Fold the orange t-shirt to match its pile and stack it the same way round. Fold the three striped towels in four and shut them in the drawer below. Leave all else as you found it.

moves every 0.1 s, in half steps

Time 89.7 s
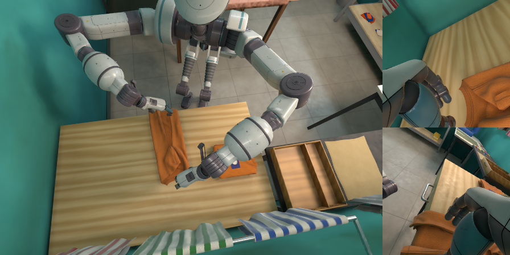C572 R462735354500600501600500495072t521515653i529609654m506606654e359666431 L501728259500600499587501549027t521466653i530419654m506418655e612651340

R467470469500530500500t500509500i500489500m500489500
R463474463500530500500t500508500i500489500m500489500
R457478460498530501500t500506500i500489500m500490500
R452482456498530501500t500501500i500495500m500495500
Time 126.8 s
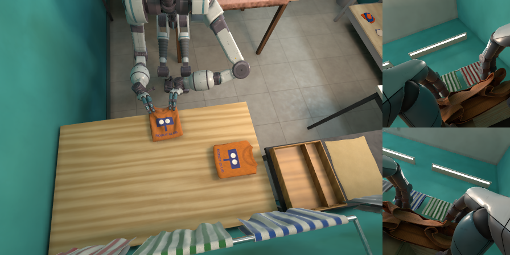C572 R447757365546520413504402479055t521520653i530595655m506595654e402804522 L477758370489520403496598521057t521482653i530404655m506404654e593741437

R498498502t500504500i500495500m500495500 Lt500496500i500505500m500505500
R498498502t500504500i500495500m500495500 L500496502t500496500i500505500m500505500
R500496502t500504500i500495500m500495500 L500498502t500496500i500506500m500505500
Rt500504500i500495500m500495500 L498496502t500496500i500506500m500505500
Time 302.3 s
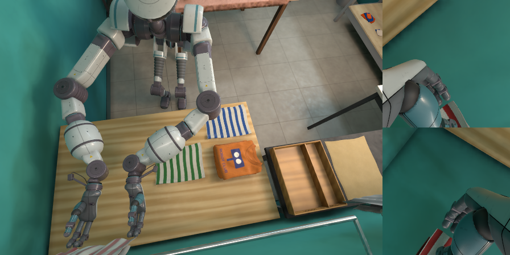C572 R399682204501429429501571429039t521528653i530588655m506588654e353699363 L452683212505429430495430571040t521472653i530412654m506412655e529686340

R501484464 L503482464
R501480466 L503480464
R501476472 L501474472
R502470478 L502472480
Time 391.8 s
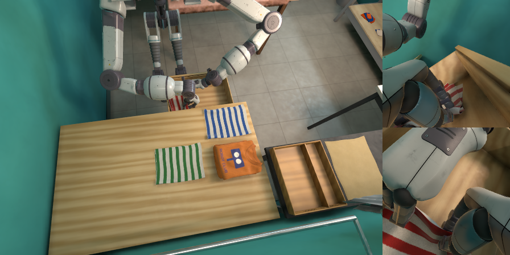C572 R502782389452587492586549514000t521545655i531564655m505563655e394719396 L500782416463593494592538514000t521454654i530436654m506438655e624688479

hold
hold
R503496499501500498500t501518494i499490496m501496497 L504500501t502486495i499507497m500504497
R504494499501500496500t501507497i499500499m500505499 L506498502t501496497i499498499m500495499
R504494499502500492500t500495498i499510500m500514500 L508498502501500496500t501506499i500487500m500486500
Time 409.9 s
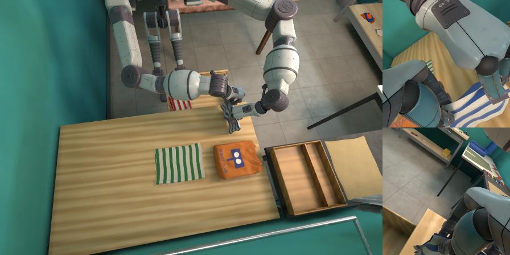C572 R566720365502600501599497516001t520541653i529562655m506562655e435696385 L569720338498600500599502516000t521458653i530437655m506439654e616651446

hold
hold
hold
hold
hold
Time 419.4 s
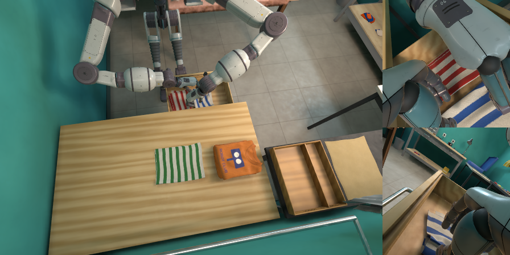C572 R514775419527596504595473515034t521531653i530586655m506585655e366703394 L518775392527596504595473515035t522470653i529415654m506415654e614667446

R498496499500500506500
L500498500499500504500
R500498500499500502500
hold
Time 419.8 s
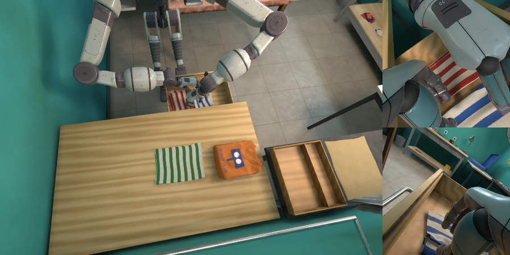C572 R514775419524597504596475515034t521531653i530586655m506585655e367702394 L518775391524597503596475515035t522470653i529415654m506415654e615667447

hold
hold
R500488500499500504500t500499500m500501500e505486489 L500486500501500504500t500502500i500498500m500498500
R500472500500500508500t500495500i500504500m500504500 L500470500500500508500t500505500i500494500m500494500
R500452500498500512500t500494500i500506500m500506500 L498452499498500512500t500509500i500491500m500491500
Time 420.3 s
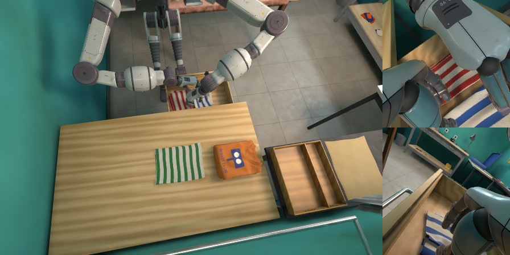C572 R513772419522598503596478515036t521530653i530586655m506587655e368699392 L518772391522598503596478515039t521471653i530413655m506412655e616667449

R496442499497500516500 L498444499497500516500t500511500i500489500m500490500e520478529
R494434498497500516500 L494436498497500516500t500511500i500489500m500489500
R493430496498500514500 L493432496497500516500t500510500i500491500m500491500
R490424493498500514500 L489426495499500516500t500506500
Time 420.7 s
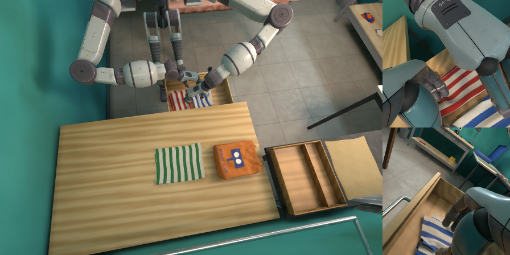C572 R512760419512599502598488515046t521525653i530591655m506591655e371691387 L516760391512599501598488515065t521484653i530399655m506399655e620663455

R487420488498500514500e509426471 L489420488499500518500
R484426483498500512500e506424475 L484426483499500518500
R482438478499500510500 L482440478497500516500
R477456466501500509500 L477458466499500510500e493492483
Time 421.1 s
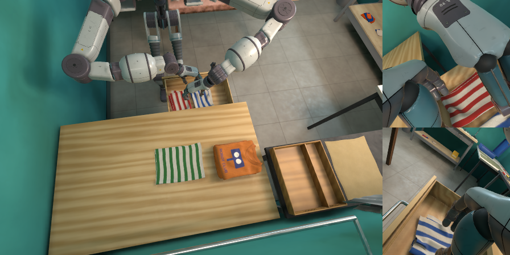C572 R509745416504600500599496515046t521525653i530591655m506592655e371677382 L513745388500600499599500515070t521487653i530397655m506397655e622660459

R475466452 L474468450e481488461
R471474432 L471476432e468490440
R469478417 L469480417e460496431
R469480405 L467480402e454500425
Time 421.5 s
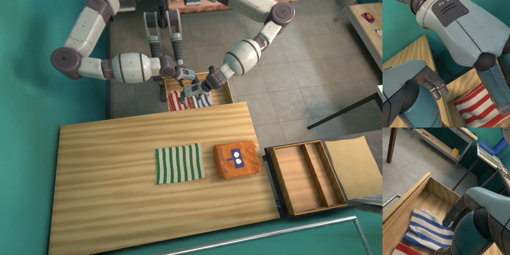C572 R503739403502600500599498515046t521525653i530591655m506592655e365668383 L507740376498600500599502515070t521487653i530397655m506397655e617658448

R471484397 L468484394e448502423
R472490395 L470490392e444504424
R474490394 L472490393e443506428
R474494400 L475494398e443508434
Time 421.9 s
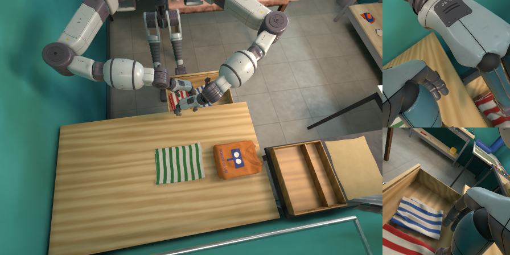C572 R498737382502600501599498515046t521525653i530591655m506592655e360664384 L501737354498600500599502515070t521487653i530397655m506397655e606659433

R479498406 L478500403e445510441
R482500409 L481500406e444512445
R484502409 L482502409e441512446
R482502409 L483500407e439510448
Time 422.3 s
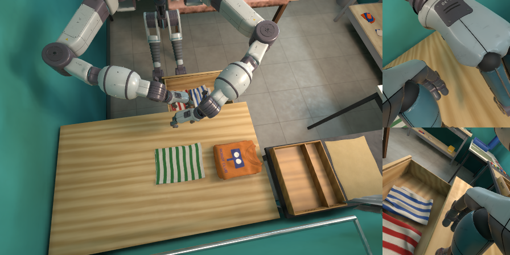C572 R494736363502600501599498515046t521525653i530591655m506592655e360665385 L497737335497600500599502515070t521487653i530397655m506397655e594662421

R484502409 L483500407e433512446
R485504407 L485506407e429512447
R487504406 L485506405
R487508406 L488506404
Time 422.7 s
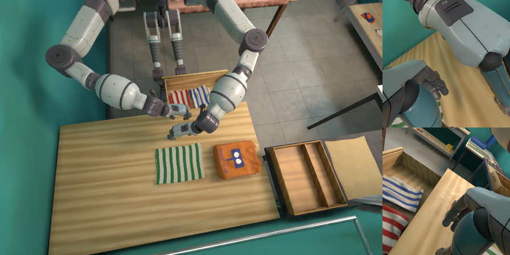C572 R491737345502600501599498515046t521525653i530591655m506592655e363667383 L494737316497600500599503515070t521487653i530397655m506397655e580665410

R489508407 L488508404
R492510405498500499500e540512487 L490510405e400510450
R492512410e545510484 L491512407e389508451
R494510425e541508488 L495510421e397506460
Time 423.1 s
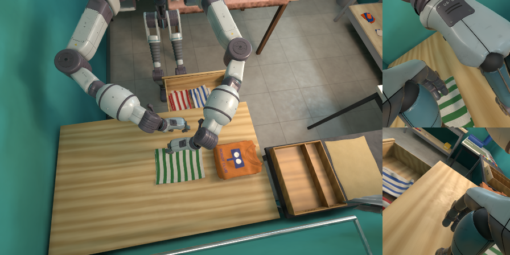C572 R489739326503600501599497515046t521525653i530591655m506592655e371670381 L492739297497600500599503515070t521487653i530397655m506397655e560668400

R496508444e533506489 L497510443
R499504470 L499504468
hold
R500498500
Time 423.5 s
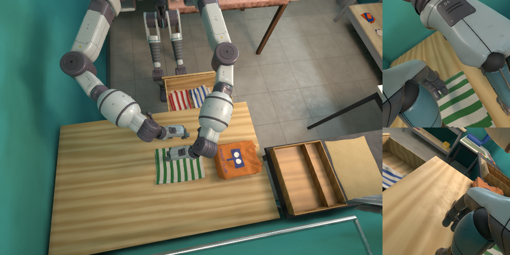C572 R488740318503600501599497515046t521525653i530591655m506592655e376671380 L491740290497600500599503515070t521487653i530397655m506397655e547669396

hold
hold
hold
hold
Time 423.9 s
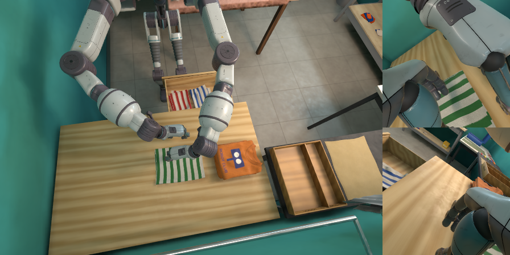C572 R488740318502600500599498515046t521525653i530591655m506592655e376671380 L492740290498600500599502516070t521487653i530397655m506397655e548669396

R499500497 L500500500
hold
hold
hold
B504500500
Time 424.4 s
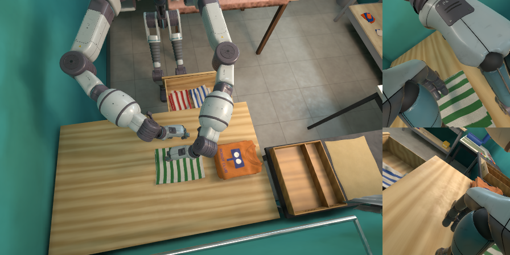C572 R488740318502600500599498515046t521525653i530591655m506592655e376671380 L492740290498600499599502516070t521487653i530397655m506397655e548669396

B517500500
B533500500
B544500500
B544500500
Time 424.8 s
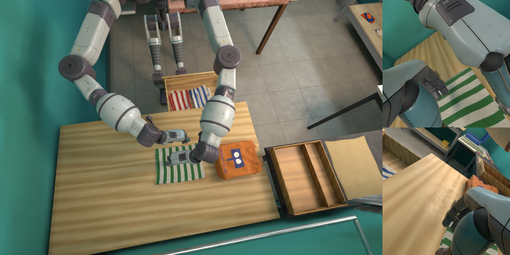C572 R490739308503600499599498515046t521525653i530591655m506592655e377671369 L493739280498600499599502516070t521487653i530397655m506397655e550669386

B534500500
B517500500
hold
hold
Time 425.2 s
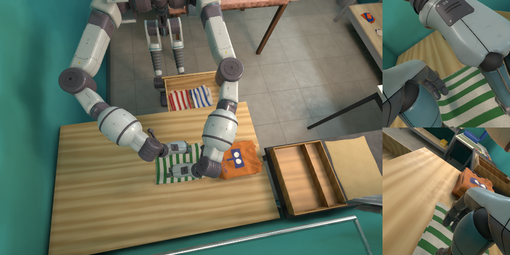C572 R491741298502600501599498515046t521525653i530591655m506592655e379671360 L495741269498600500599502516070t521487653i530397655m506397655e551669376

hold
hold
hold
R501504498
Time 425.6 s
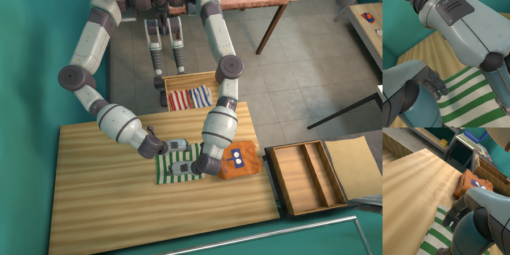C572 R491741299502600500599498515046t521525653i530591655m506592655e379671361 L495740270498600500599502516070t521487653i530397655m506397655e551669377

hold
hold
hold
hold
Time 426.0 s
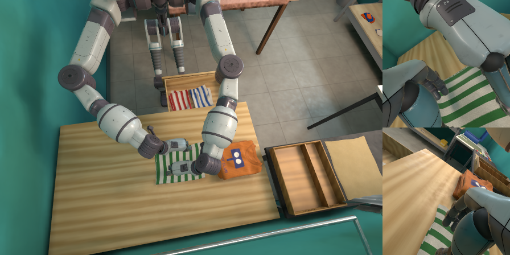C572 R491740299502600500599498515046t521525653i530591655m506592655e379671361 L494740271498600499599502516070t521487653i530397655m506397655e551669377

R501510498 L501510498
R500516500 L500516500
R500524500 L497526501
R501528498 L498530499
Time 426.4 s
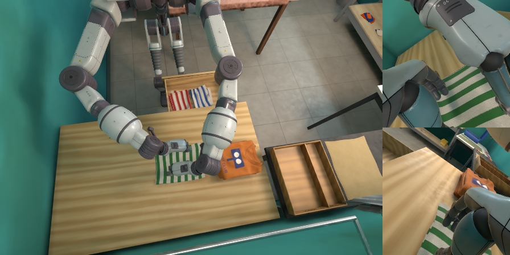C572 R491743299502600500599498515046t521525653i530591655m506592655e379673361 L495743271498600499599502515070t521487653i530397655m506397655e550670377

R501534498 L498534499
R499536497 L498534499
R498534499 L496534501
R500532500500498500500e508510500 L498532499
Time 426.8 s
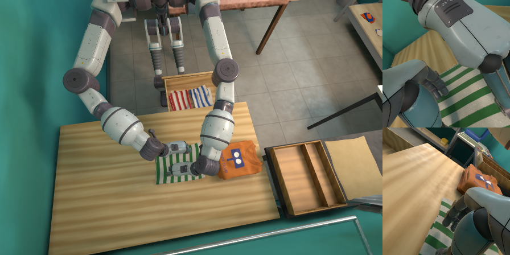C572 R491750298502600500599498515046t521525653i530591655m506592655e380677361 L494750270498600500599503516070t521487653i530397655m506397655e547674377

R502526501 L500528500
R501518498 L500520500
L500512500
R498510499
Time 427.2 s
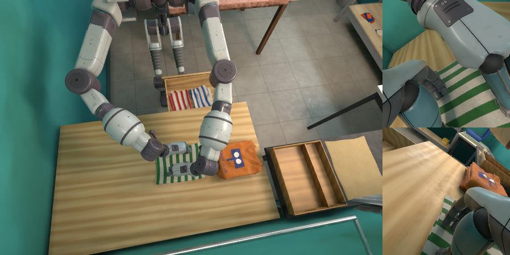C572 R491753299502600500599498516046t521525653i530592655m506592655e382678361 L494753271498600499599502516070t521487653i530397655m506397655e545676377

hold
hold
Rt501503500i500497500m500497500 Lt501496500i500502500m500502500
Rt500506500i500494500m500494500 Lt500493500i500505500m500505500
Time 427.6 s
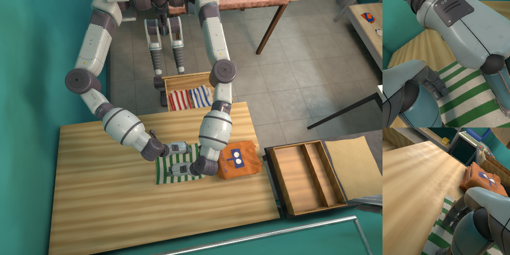C572 R491753299502600500599498516044t521526653i530591655m506590655e382678361 L494753271498600499599502516069t521487653i530398655m506397655e545676377

hold
Ri500494500m500494500 Li500505500m500505500
Rt501504500i500494500m500494500 L498508499i500505500m500505500
Rt501504500i500494500m500494500 Lt501495500i500505500m500505500
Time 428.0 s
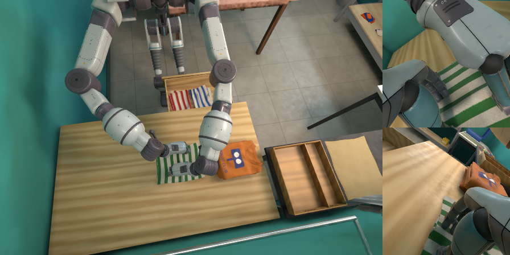C572 R491753299502600500599498516033t521530653i530584655m506582655e382678361 L494753271499600499599502516059t521484653i529404655m506404655e545676377

Rt501504500i500493500m500494500 Li500505500m500505500
Rt500505500i500493500m500494500 Li500505500m500505500
Rt500505500i500493500m500494500 Lt501495500i500505500m500505500
Rt500506500i500493500m500494500 Li500505500m500505500
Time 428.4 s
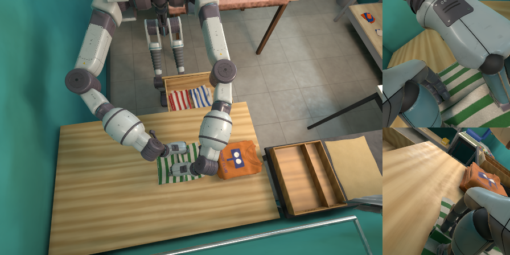C572 R491753299502600500599498516021t521534653i530576655m506575655e382678361 L494753271499600499599501516051t521481653i529411655m506410655e545676377

Rt501506500i500493500m500494500 Lt501495500i500505500m500505500
Rt501506499i500492499m500494499 Lt500495500i500505500m500505500
Rt500506500i500492499m500494499 Lt500495500i500505500m500505500
Rt500506500i500492499m500494500 Lt500494500i500505500m500505500
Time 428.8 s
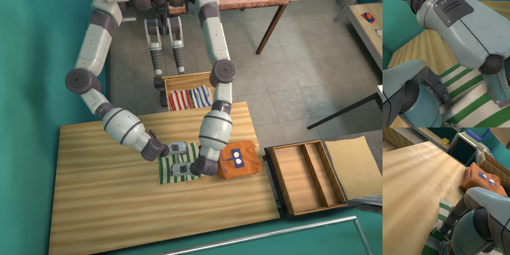C572 R491753299503600500599498516008t521539653i530568655m506567654e382678361 L494753271499600499599501516042t521479653i529417655m506416655e545676377

Rm500495500 Li500505500m500505500
Rt500507500i500494499m500495500 Lt501494500i500505500m500505500
Rt500503499i500497499m500499499 Lt501494500i500505500m500505500
Rt501510497i500494498m501497498 Lt500494500i500505500m500505500
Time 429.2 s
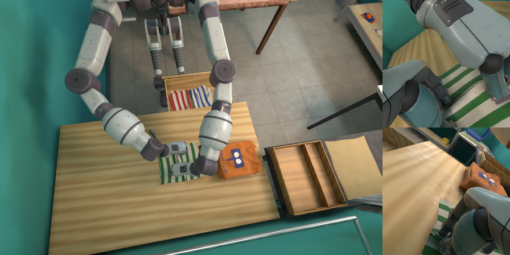C572 R491753299502600500599498516002t521541654i530564655m505564655e381678361 L494753271499600499599502516032t521475653i529423655m506422655e545676377

Rt501516496i499491497m501494498 Lt500494500i500506500m500505500
Rt502518495i499489496m501493498 Lt500493500i500506500m500505500
Lt500493500i500506500m500505500
Rm500494497 Lt500493500i500506500m500505500
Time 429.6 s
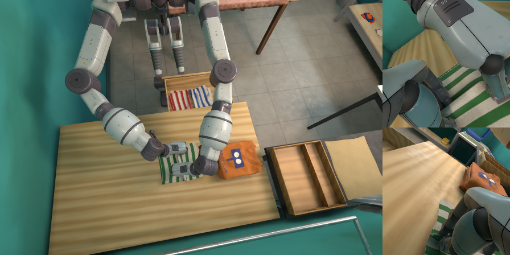C572 R491753299502600500599498516000t521543654i530563655m506563655e382678361 L494753271499600499599502516021t521470653i529430655m506428655e545676377

Rt502517495 Lt500493500i500506500m500505500
Lt501492500i500507500m500506500
Lt501492500i500507499m500506500
Ri499489496 Lt501492500m500506500
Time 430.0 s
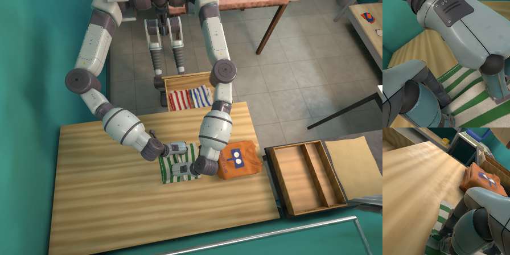C572 R491753299502600500599498516000t521544654i530563655m506563655e382678361 L494753271498600499599502516007t521463654i529437655m506435655e545676377

Lt500492500m500506500
Lt500492499
Li500504499m500502499
Lt501488497i500507498m500504498
Lt502482495i500511496m500505497
Li499511496m500506497
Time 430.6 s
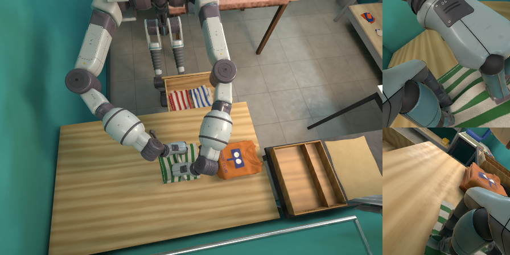C572 R491753299502600500599498516000t521543654i529562655m506562655e382678361 L494753271498600499599502516000t521459654i530438655m506439655e545676377

Lt502482495
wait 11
R499502497 L501502498
R499494497 L501494498
R499484497 L499484497
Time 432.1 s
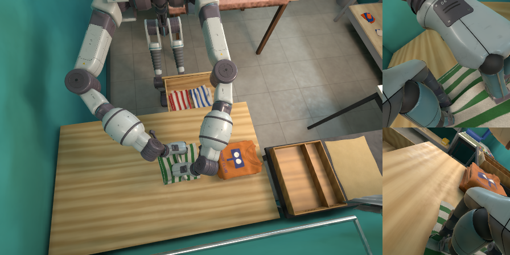C572 R491752298502600500599498516000t521544654i529562655m506562654e381678361 L494752270498600500599502516000t521459654i529438655m505439655e546676377

R498476499 L498474499
R499468502 L499468502e513478498
R499468502 L501468503
R500470500 L502470501
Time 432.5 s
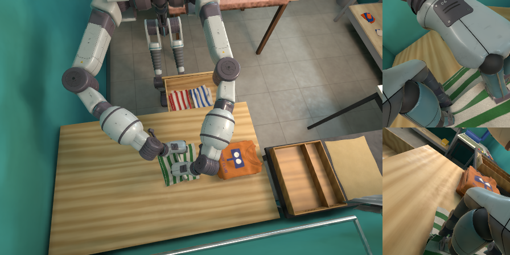C572 R491746299502600500599498516000t521544654i529562655m506562654e380675361 L494746271498600499599502516000t521459654i529438655m505439655e548672377

R500472500 L500472500
R500476500 L498478499
R500482500 L500482500
R500492500
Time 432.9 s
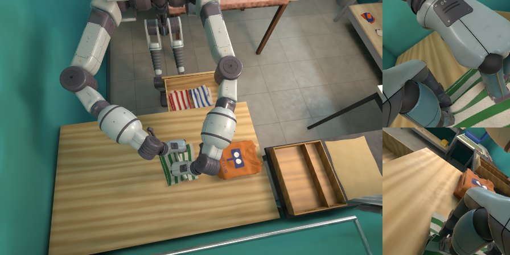C572 R491741298502600500599498516000t521544654i529562655m506562654e379673361 L494741271498600499599502516000t521459654i529438655m505439655e550670377

hold
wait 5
R499500502
hold
hold
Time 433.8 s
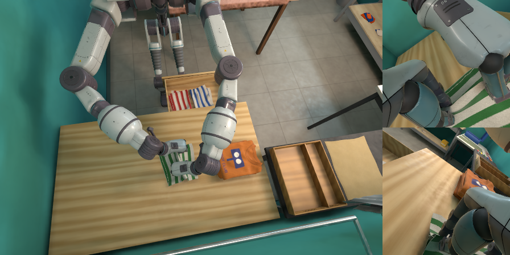C572 R491741299502600500599498516000t521544654i529562655m506562654e379673361 L494741271498600499599502516000t521459654i529438655m505439655e550670377

hold
R502490501e501486496 L500490500
R502480501 L500478500
R500466500 L500466500
R497464501 L502462501
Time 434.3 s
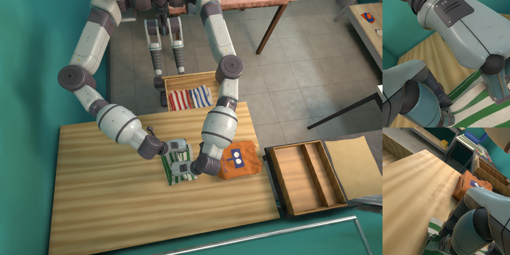C572 R491738299502600500599498516000t521544654i529562655m506562654e379670360 L494738271498600499599502515000t521459654i529438655m505439655e552668377

R499460502 L500460500
R499462502 L499462502
R499462502 L499464502e511474499
R499464502 L501464503
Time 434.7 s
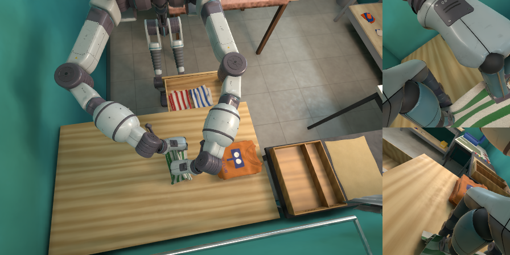C572 R491730299502600500599498516000t521544654i529562655m506562654e377667360 L494730271498600499599502516000t521459654i529438655m505439655e554664377

R500464508e492474500 L500464508
R500466515e489476501 L498466514
R498466520 L500466521
R498470527502500501500 L496470526
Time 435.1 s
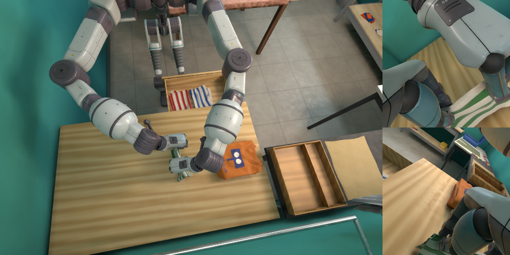C572 R491723302502600500599498516000t521544654i529562655m506562654e375663360 L493723273498600499599502515000t521459654i529438655m505439655e559659378

R495476524 L499476525
R497482518 L497480518
R497492510 L499490510
L499496502502500501500
